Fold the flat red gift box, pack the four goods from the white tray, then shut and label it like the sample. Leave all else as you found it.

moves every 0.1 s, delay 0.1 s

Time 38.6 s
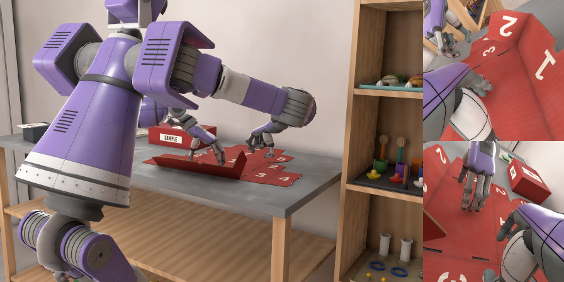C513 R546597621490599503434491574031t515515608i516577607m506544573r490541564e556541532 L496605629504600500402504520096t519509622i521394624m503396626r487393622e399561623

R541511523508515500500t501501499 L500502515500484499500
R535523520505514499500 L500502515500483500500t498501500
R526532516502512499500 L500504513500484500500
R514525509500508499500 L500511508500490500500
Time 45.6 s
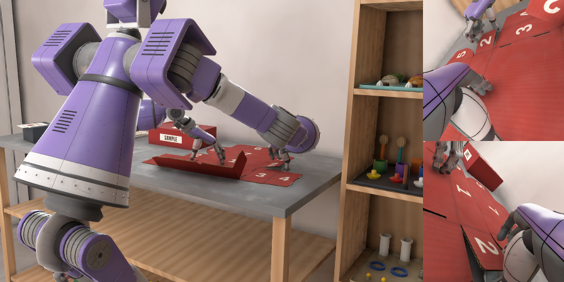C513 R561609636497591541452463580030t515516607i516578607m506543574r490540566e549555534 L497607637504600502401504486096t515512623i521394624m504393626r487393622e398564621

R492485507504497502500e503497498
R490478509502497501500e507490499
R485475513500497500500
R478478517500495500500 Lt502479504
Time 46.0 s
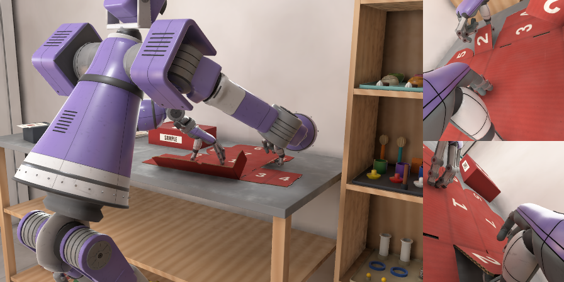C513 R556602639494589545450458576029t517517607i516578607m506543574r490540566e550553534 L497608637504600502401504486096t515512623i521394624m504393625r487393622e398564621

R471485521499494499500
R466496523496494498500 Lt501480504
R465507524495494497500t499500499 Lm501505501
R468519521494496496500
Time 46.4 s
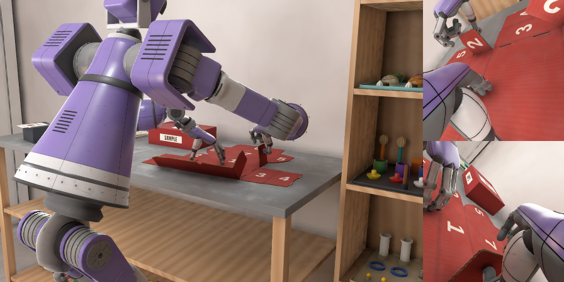C513 R543595647492590543443461572029t517517607i516578607m506543574r490540566e549550540 L497607637504600502401504486096t515513623i521394624m504393625r487393622e398564621

R476526516495498496500e485501522
R483529511497499497500
R491523507
R497513503499500500500
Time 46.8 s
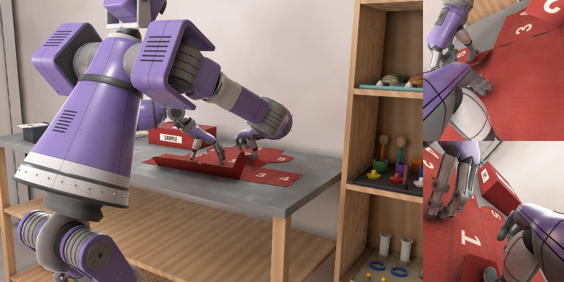C513 R532605653495593536438469572029t516517607i516578607m506543574r490540566e542551550 L497607637504600501401504486096t515513623i521394624m504393625r487393622e398563621

hold
hold
R511489495501500502500t501498500
R523473488501500503500 Lt502479505m502506501
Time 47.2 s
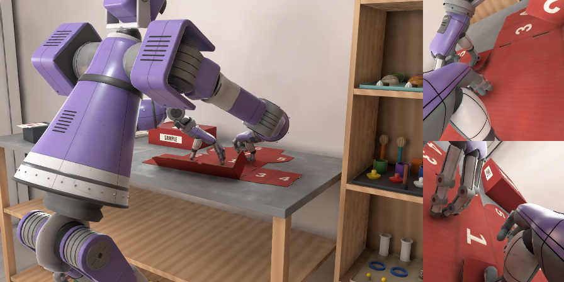C513 R531607654496594535438470572028t515518606i516578607m506543574r490540566e540551551 L497607637504600502401504486096t515513623i521394624m504393625r487393622e398564621

R534468483501500503500
R536474478499499503500
R533476475497498502500e518483482
R528476472495498502500
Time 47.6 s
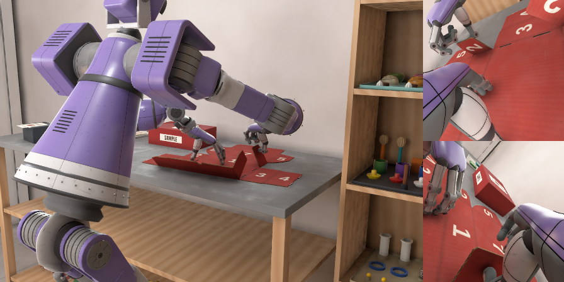C513 R543595647492593535439468572029t516516607i516578607m506543574r490540566e548547544 L497608637504600502401504486096t515512623i521394624m504393625r487393622e398564621

R524489466494498501500
R521504460494497500500 Lt501479504
R519512457494497500500
R518513458494497500500
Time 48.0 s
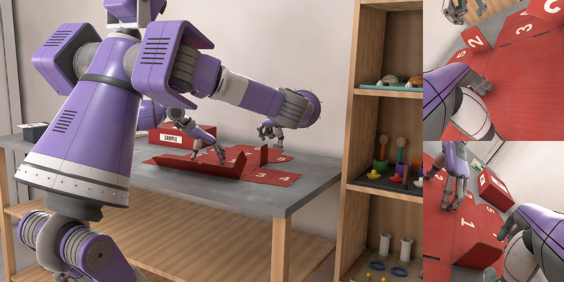C513 R554590631491596528436473572029t516516607i516578607m506543574r490540566e556542533 L497608637504600501401504486096t515512623i521394624m504393625r487393622e398564621

R518514460494497500500e508497476 Lm501506502
R519515459493497500500
R519515459494497500500 Lm500505502
R517518460494497500500
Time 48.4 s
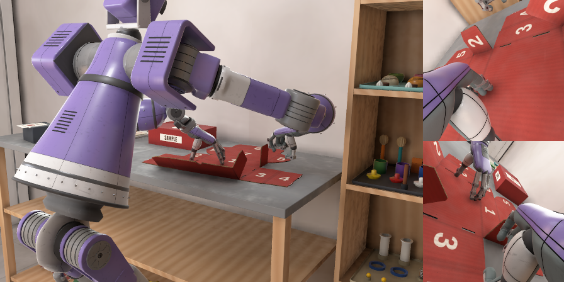C513 R562596612490598519433480571029t516516607i516578607m506543574r490540566e559542522 L497607637504600501401504486096t515512623i521394624m505394625r487393622e398564621

R512527466495498501500
R507534474496499501500 Lm500504501
R503530487
R501520497
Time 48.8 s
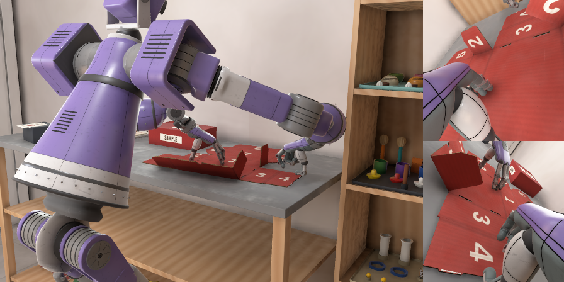C513 R568606596489599512431484571029t516516607i516578607m506543574r490540566e559544514 L497607637504600502401504486096t515512623i521394624m504394626r487393622e398564621

R498510503 Lt502479505
R496503504
R494503505t499500500 L500515499
R494503505 Lm500503501
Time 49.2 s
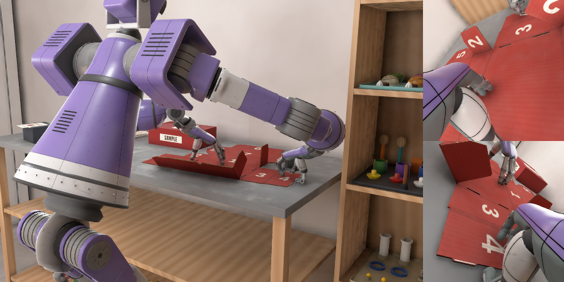C513 R567611596490599511431485571029t516516607i516578607m506543574r490540566e559546515 L497607637504600502401504486096t515512623i521394624m504395625r487393622e398564621

R495502504e501498501
R496502504
R496500504499500499500t501501500 Lt502480504
R496497504498500498500t502502499 Lm500502501
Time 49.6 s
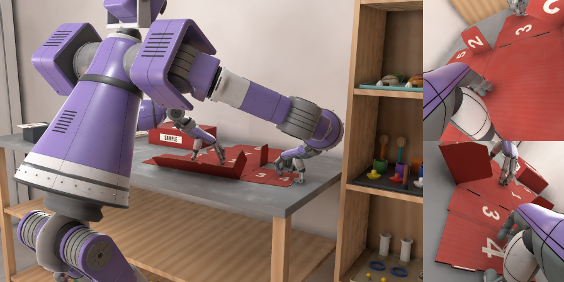C513 R566611596490599511431485571031t515515607i516578607m506543574r490540566e559545515 L497607637504600502401504487096t515512623i521394624m504395625r487393622e398564621

R496493505497500495500 Lt503481504
R494489505496500492500t503503498 Lm500501501
R491486507494500491500t503504498
R489485508493500489500
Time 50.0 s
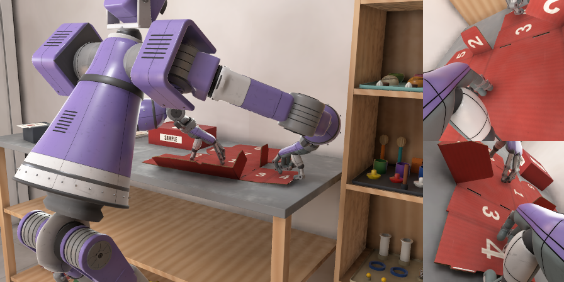C513 R566608597499600506430495571031t515514608i516578607m506543574r490540566e560542513 L497607637504600502401504487096t515513623i521394624m504395625r487393622e398564621

R486485510493500488500 Lt503480504m500500501
R484486510493500488500t503505497
R481488512492500487500
R481492512493500489500t503506497 Lt503479505m500499501
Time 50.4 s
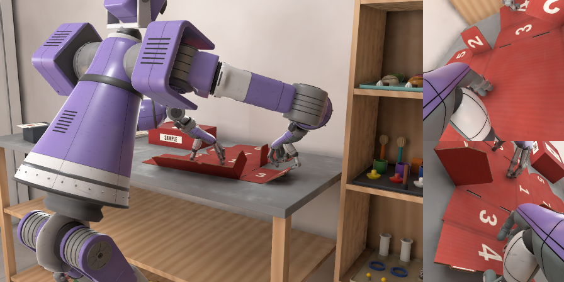C513 R563601598518598496431515570031t515514608i516578607m506543574r490540566e562536515 L497607637504600502401504487096t515513623i521394624m504395625r487393622e398564621

R490494507496500498500e501493510
R501496501498500508500
R508495497499501512500
R511491496501501513500t500499500 Lt503482504
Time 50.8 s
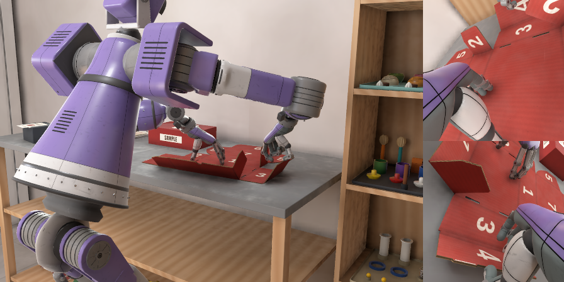C513 R559597600522597489431523569026t517520605i516578607m506543574r490540566e562533519 L497607637504600501401504487096t515511623i521394624m504394626r487393622e398564621

R513487494506500512500t499497501 Lt502482504
R514485494509499512500t498496501 Lt502483504
R509490497507499507500 Lm499499500
R504497500
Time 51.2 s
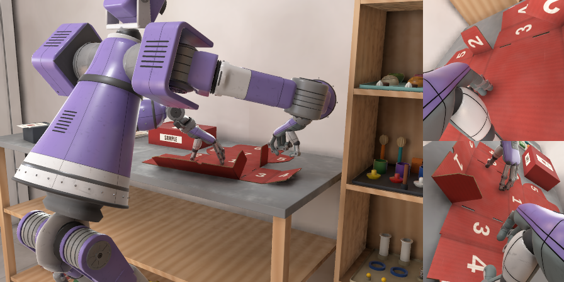C513 R564591597504600497428505569028t517518606i516578607m506543574r490540566e563534515 L497607637504600502401504487096t515512623i521394624m504394626r487393622e398564621

Rt500499500 Lt502483504
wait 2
Lt502484503
R500502501 Lm499498500
hold
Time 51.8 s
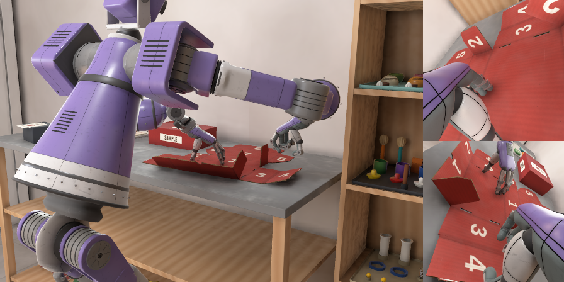C513 R564590597502600499428502569029t516517607i516578607m506543574r490540566e563534514 L497607637504600501401504487096t515512623i521394624m504394625r487393622e398564621

R501502501
hold
Lt503484504
Lm500497501
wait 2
Rt500499502i500502504m500500502
Rt502494510i501509512m499502516
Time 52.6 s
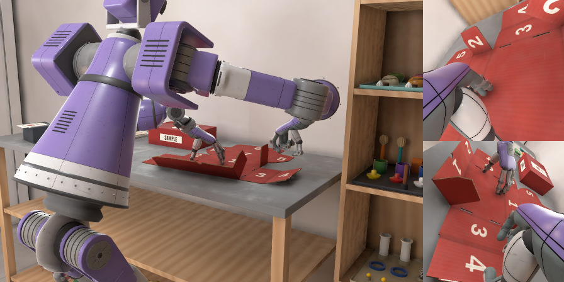C513 R564590597502600499428502569029t516517607i516578607m506543574r490540566e563534514 L497607637504600501401504487096t515512623i521394624m504395626r487393622e398564621

Rt501485516i502519517m498515537 Lm499496500
Rt498476514i505523512m499547547
Rt498479507i506517505m501559534 Lm499496499
Rt500486501i506508500m502544514
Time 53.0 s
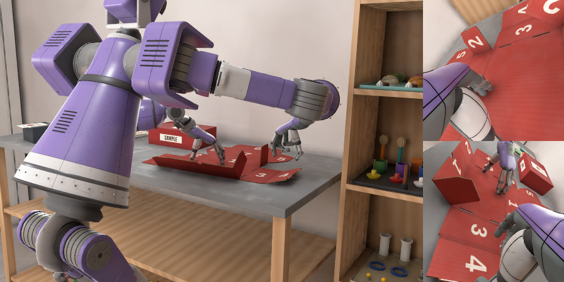C513 R564590597502600499428502569060t517502622i518597624m505557611r490540566e563534514 L497607637504600501401504487096t515512623i521394624m504395626r487393622e398564621

Rt500494499m501524501 Lm499496499
Ri502500500
Rm500505500
R501503502500499502500t499499500 Lm500498501
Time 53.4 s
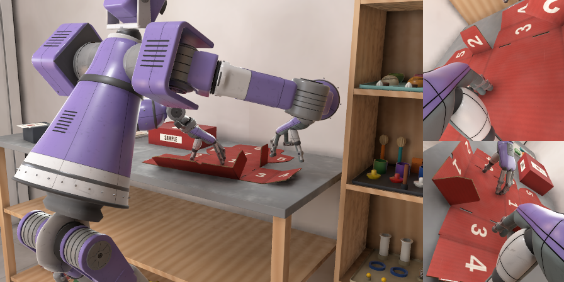C513 R564590597502600499428502569096t516489623i523602625m506605625r490540566e563534514 L497608637503600501401503487096t515512623i521394624m504392625r487393622e399564621

R504510503505499506500i500503499 Lm500499501
R506517504510500511500 Lt502485504
R505519502512500513500
R502518500513499513500 Lm500500501
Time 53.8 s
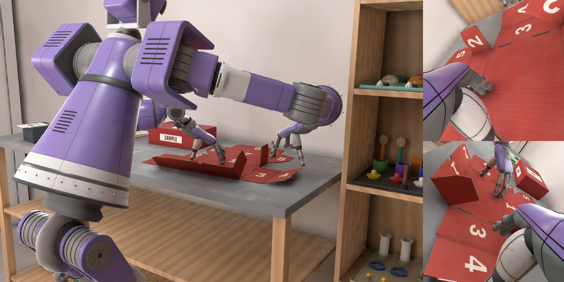C513 R565594598493600506428491568096t515487623i524605625m506606625r490540566e562537514 L497607637503600501401504487096t515512623i521394624m504392625r487393622e399564621

R501515499513499513500
R500514500513499513500
R497509502512499513500 Lt502486504
R491504504512498513500
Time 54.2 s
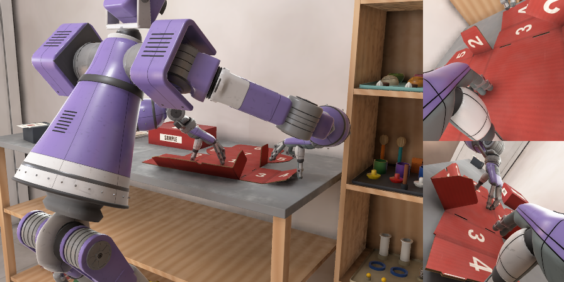C513 R564600598473593525431463563096t515488623i524606624m506606625r490540566e559546515 L497607637504600502401504487096t515512623i521394624m504393625r487393622e398564621

R485500507511498512500e494511506 Lm500501500
R480497510509498510500e494511504
R476495512508497509500e491515503
R472493515507497509500t504512505e490518503 Lt503486504
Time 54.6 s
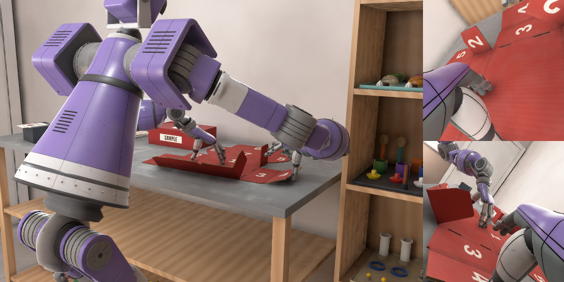C513 R559599600456581538438442553096t512478619i524606624m506606625r490540566e556552517 L497608637504600502401504487096t515513623i521394624m504393625r487393622e398564621

R472484516505497507500t505517507e494512498
R473474516t506521508 Lt509485505m503499501
R470469517501498503500t507524509 Lt510484505
R472465517t505515504 Lt511484505
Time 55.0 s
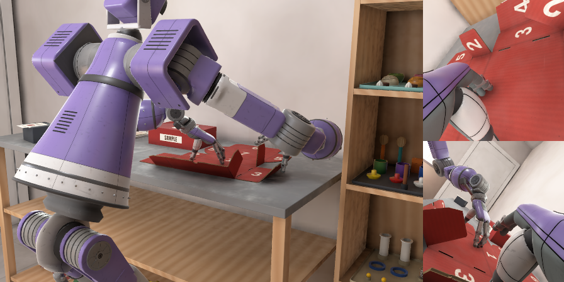C513 R549590605449576541441435547096t514485622i524606624m506606625r490540566e555555515 L496608638504600502401505486096t509514622i521394624m502394625r487393622e398564621

R469468518t503510503 Lt511484505m503499501
R465477521t502507502 Lt512484505
R461486523t502503501e498501508 Lt513484505
R460496523t502500500e497503511 Lt514483505
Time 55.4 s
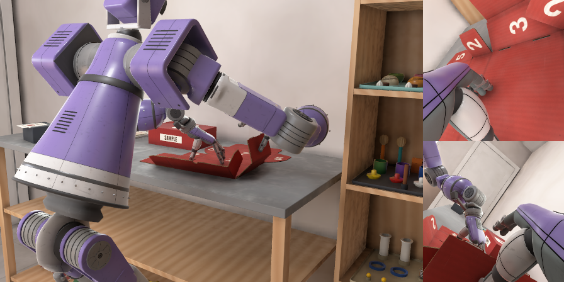C513 R535576612448575541441434547095t516496625i524606624m506606625r490540566e555553514 L496608638504600502401504486096t511514622i521394624m504393625r487393622e398564621

R464504521t501497499
R470510517t501494499 Lt514483505m501500501
R482509511t500493498 Lt515483504
Rt500493498 Lm501501501
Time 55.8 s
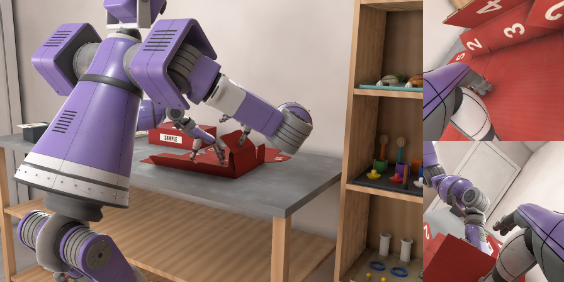C513 R519575620448575541441434547095t517496625i524606624m506606625r490540566e553555519 L496608638504600503401504487096t512514622i521394624m505393625r487393622e398564621

Rt500494498 Lt515483504
Rt499494498 Lt516482504
Rt499495498
Rt500496499
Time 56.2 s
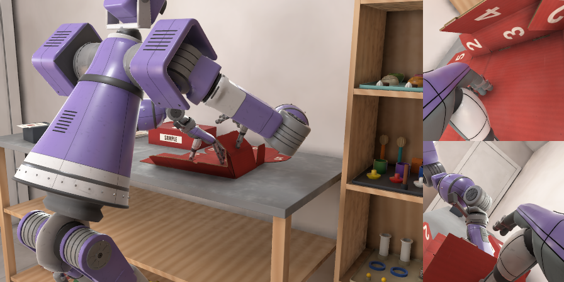C513 R517576621448575541442433547096t516489623i524606624m506606625r490540566e553556520 L496608638504600502401504487096t513514622i521394624m505393625r487393622e398563621

Rt500497499 Lt516481504
hold
R517500493t499499500 Lt516481504m500501500
R540497481500501501500 Lt517480505
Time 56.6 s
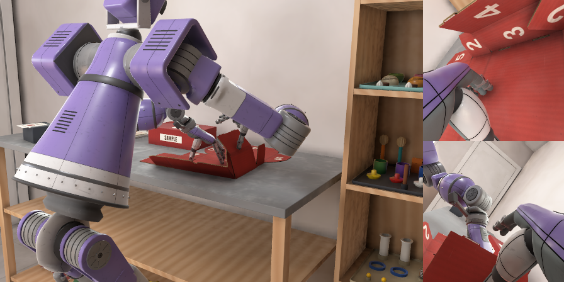C513 R517576621448575541442434547096t516486622i524606624m506606625r490540566e553556520 L496608639504600502401504487096t514514622i521394624m505393625r487393622e398563621

R549487475499502500500t499501500e511484481
R545473478498502498500e514476483 Lm500502501
R526465489493505493500t500502501e515470487
R501467502486509486500e515464493
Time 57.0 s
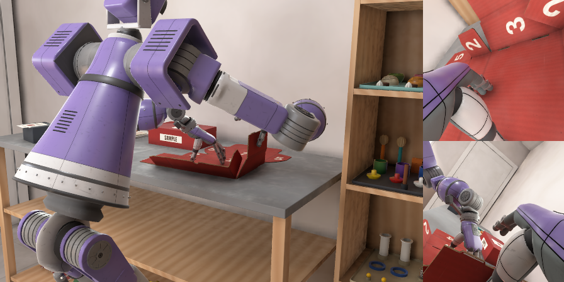C513 R536570612450576542442435549096t515486622i524606624m506606625r490540566e557550513 L497608638503600502401504488096t516512623i521394624m504393625r487393622e398563621

R485478506483514485500e513464492
R477494500484520489500
R473507494486523492500 Lt514482504m500504502
R470512492487523493500
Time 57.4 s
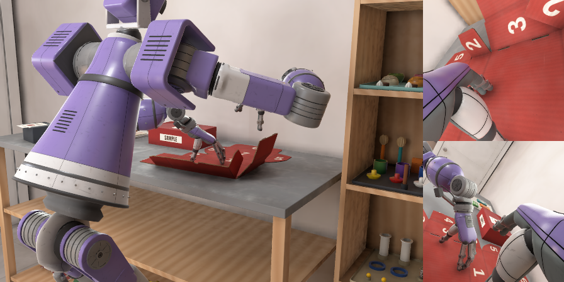C513 R532561612474592530444461573096t515487623i524606624m506606625r490540566e563535509 L497608638503600502401504488096t516512623i521394624m505392625r487393622e399563621

R469516492486522494500 Lt513483503
R470519492486523494500
R470524493486525495500 Lm499504501
R471528494486526498500 Lm499504501
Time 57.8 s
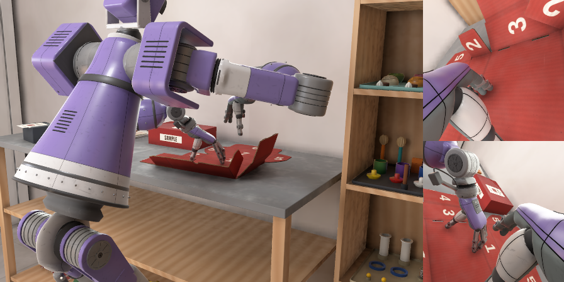C513 R519568607493599516470483594096t515487623i524606624m506606625r490540566e564531510 L497607638504600502401504488096t516513623i521394624m505393626r487393622e398563621

R472532495486526499500
R471535495486526499500 Lt512482504m499505501
R477528496489521500500
R489514498494511500500
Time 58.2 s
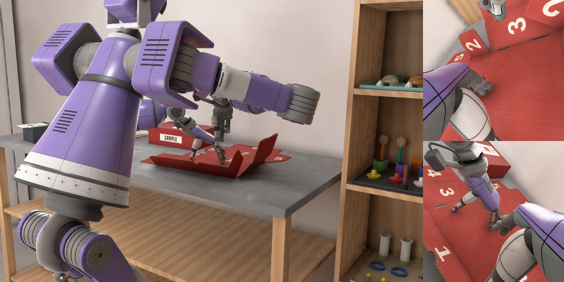C513 R506582603499600496508504600096t515487623i524606624m506606625r490540566e559540527 L497607638504600502401504488096t516513623i521394624m504393625r487393622e399563621

hold
hold
Lm500505501
hold
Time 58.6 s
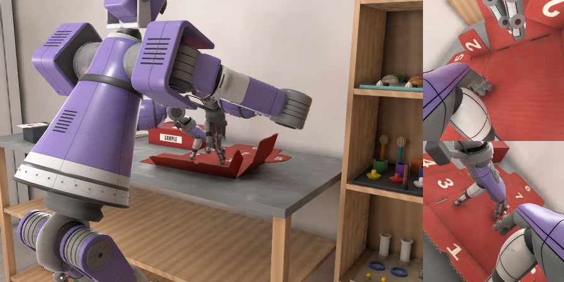C513 R503585602499600491518509598096t515487623i524606624m506606625r490540566e556542531 L497607638504600502401504488096t516513623i521394624m504393625r487393622e399563621

Lt512481504
Lt511481504
R501500501
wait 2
R502521500498500501500
R503539499496499501500
R504538502496499501500e496512498 Lm501506501
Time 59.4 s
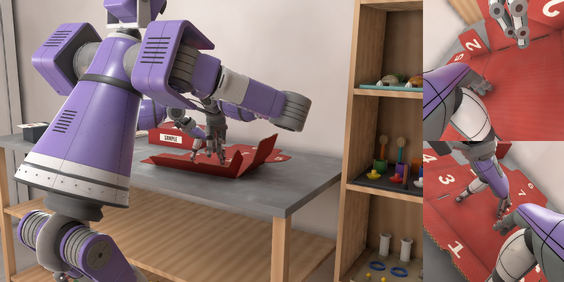C513 R503591601498599489518511598096t515487623i524606624m506606625r490540566e556544531 L497607638503600502401504488096t516513623i521394624m504393625r487393622e399563621

R505530507496500501500e496507504
R507519513495500501500 Lt510481505
R509509517494500502500
R511502518493500502500t499505502
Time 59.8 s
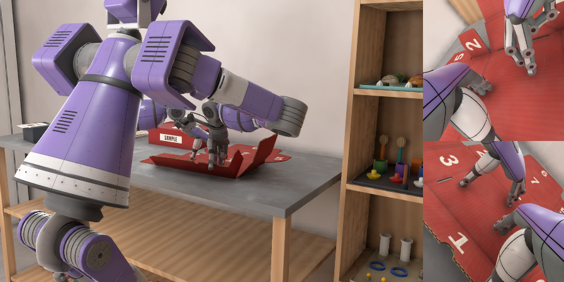C513 R505602605496598481517519597096t516481620i524606624m506606625r490540566e554547532 L497608638503600502401504488096t516512623i521394624m504393625r487393622e399563621

R512499517492500501500t498511504
R510501515491500501500t497517506
R508504511491500502500t496521508
R504509505491500502500t496525509 Lm501507501
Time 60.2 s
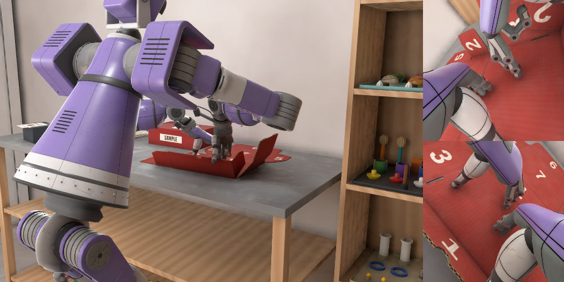C513 R508601610494595468516533593096t517472616i524606624m506606625r490540566e551545540 L497608638503600502401504487096t515512623i521394624m504393625r487393622e399563621

R503513502491500502500t497528510
R502515500493500501500t497531510 Lt511483504
R502518498495500501500t498531509 L499511497
Rt499532509 L494495499
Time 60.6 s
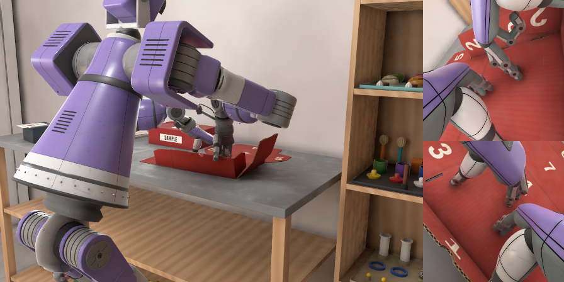C513 R508601611493591458515542589096t513478619i524606624m506605624r490540566e549544545 L496607638503600502401503487096t515511623i521394624m504394625r487393622e399563621

R502518496t501534509m501503502 L490475501t511485503m500505502e485488507
Rt501537509 L489458505t506494501m499498500
Rt501539509 L487454506t493511498m499495500
Rt502540508m501504502 L483459503499501497500t490516497m500495499
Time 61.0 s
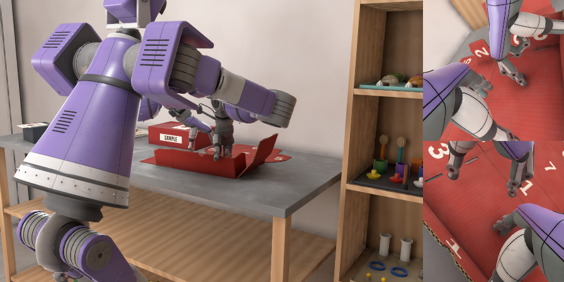C513 R508601611492590458515543589096t513480620i524606624m506605624r490540566e549544546 L492595638504600501401504487085t526496627i521394624m504398626r487393622e394559624

L478468500499503495500t491514496m500497499
Rt502537507m501504502 L474477498500505491500
L473487495499506487500
Rt502534507 L471492493499507485500
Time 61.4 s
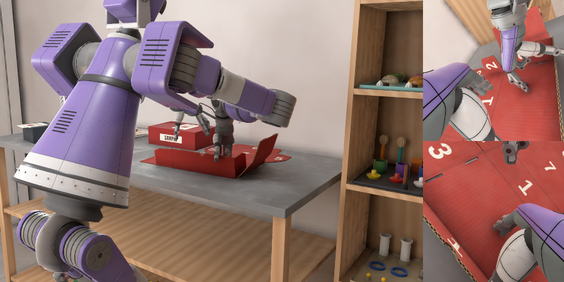C513 R508600611492590457515543589096t513484621i524606624m506605626r490540566e549544546 L481581636515599501401515492096t516511623i521394624m504394625r487393622e382552624

Rt503534507 L469494492499507484500
Rt503534507m501505500 L468494491499507485500
Rm501506500 L469494492499507485500
Rt504536508 L472495493499507486500
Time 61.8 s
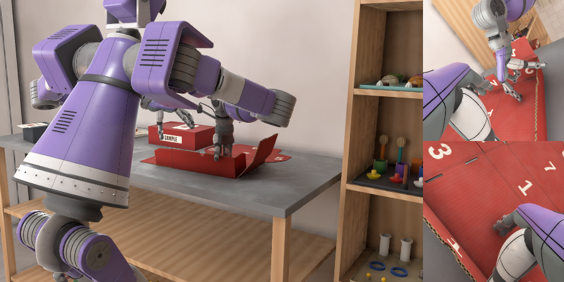C513 R508600611492590457515543589096t513482620i524606624m506605626r490540566e549544546 L468577631538592498408538503096t516512623i521394624m504394625r487393622e359544615

Rm501506499 L474496494499506488500
L482498497499504491500
Rm501506499 L493500501
hold
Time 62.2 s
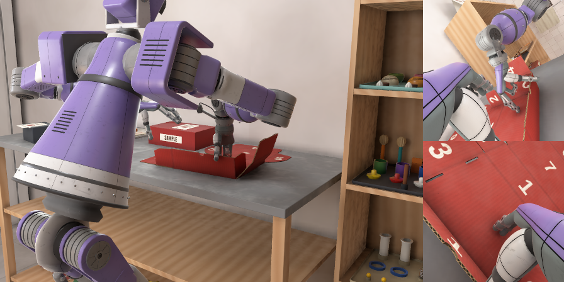C513 R508600611492590457515544589096t514482621i524606624m506606625r490540566e549544546 L458575628553585495416553509096t516512623i521394624m504394625r487393622e347534607

hold
Rm500506500
R501521497
hold
L502503503
L503503504
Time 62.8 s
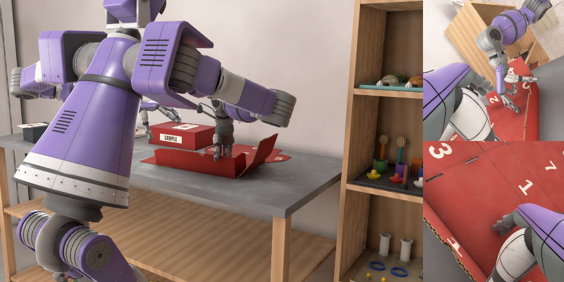C513 R508600611492590457515544589096t514482621i524606624m506606625r490540566e549544546 L458575628553585495416553509096t515512623i521394624m504394625r487393622e347534607

hold
Rt504535507
Rm501507499
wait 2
Lm500502500
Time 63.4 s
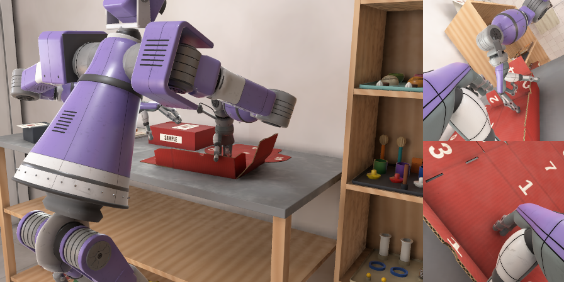C513 R508600611492590457515544589096t515483621i524606624m506606625r490540566e549544546 L459575628553585495416553509096t515512623i521394624m504394625r487393622e347535607

Rt503533507 Li498500500m500520499r500511501
Rm501508500 Li496500499m500544486r500542494
Rt503533507 Li495500499m501556462r502564467
Lm502542456r503553447
Lm502519467
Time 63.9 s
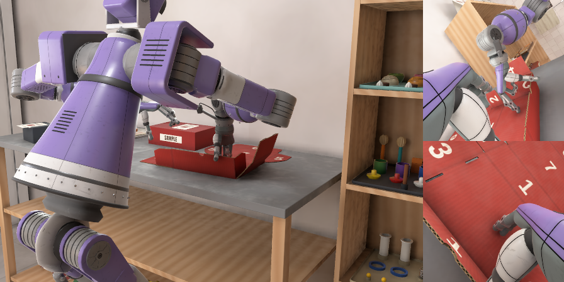C513 R508600611492590457515544589096t514481620i524606624m506606625r490540566e549544546 L459575628553585495416553509080t515512623i517397625m504437611r488435615e347535607

Lr501504475
Rm500509500 Lm500501493r500500492
Lm500500495r500499496
hold
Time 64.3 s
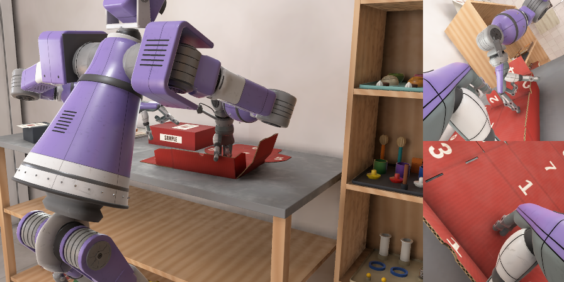C513 R508600611492590457515543589096t514481620i524606624m506605625r490540566e549544546 L459575628553585495416553509070t516512623i516398625m506456578r490460568e347535607

hold
Rm501510500
hold
Rt503534507
Rt502516505i500496501m501500500 L501503503t499490501i499504500
R502522498t501508503i500495501m500497499 L501506502t499485501i499509500
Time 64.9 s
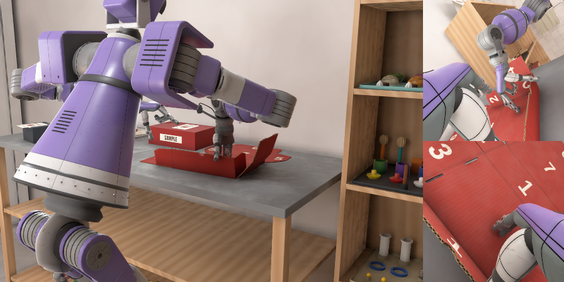C513 R508600611493590458515543589096t514483621i524606624m506605626r490540566e549544546 L459575628553585495416553509069t516512623i516399625m506456574r490460566e347535607

R501501502500500500500t501506502i500495500m500497499 L502500502t500484498i500510500
Rt500512504i500502499 Lt500486491i500506499
Rt500514505m500498501r500500498 Lt501486484i500507491
Rt500508503i500504499m500497501r500500497 Lt501490486i500511484
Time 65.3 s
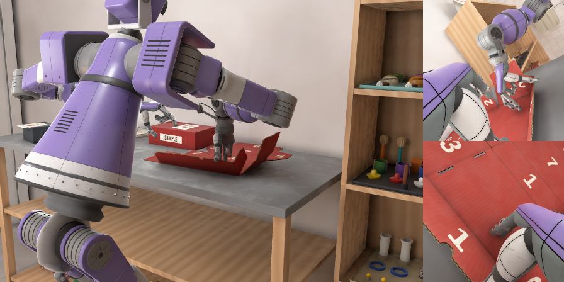C513 R509601612493590458515543589096t515487622i523597627m506602625r490540566e549544546 L459575629553585495416553509044t515492619i515410625m506456574r490460566e347535607

Rt500507502i500502499m500497500 Lt500496491i501511483
Rt500510503i500499500m500495500r500500497 Lt499497498i500504498
Rt500510502 L500502501t501489497i501507503m500500498r500500498
Rt500512502i500499499m500495500 Lt500500501i500500499m500500501r500500499
